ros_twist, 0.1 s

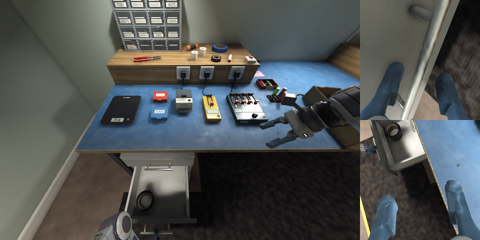R 447 -280 610, 7 57 -82, 99 -12 0, 55. L 176 121 67, 75 1 -67, -67 -1 -75, 36. Base. Head 0 50. Camera 237 0 932, 64 0 -77, 0 -100 0

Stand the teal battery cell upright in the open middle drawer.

right_twist: {linear: {x: 0.000, y: 0.000, z: 0.000}, angular: {x: 0.00, y: 0.00, z: 0.00}}
right_gripper: {position: 0.055}
left_twist: {linear: {x: -0.100, y: 0.000, z: 0.085}, angular: {x: 0.00, y: 0.20, z: 0.00}}
left_gripper: {position: 0.036}
cmd_vel: {linear: {x: 0.000, y: 0.000}, angular: {z: 0.00}}
head: {pan: 0.00, tilt: 0.00}
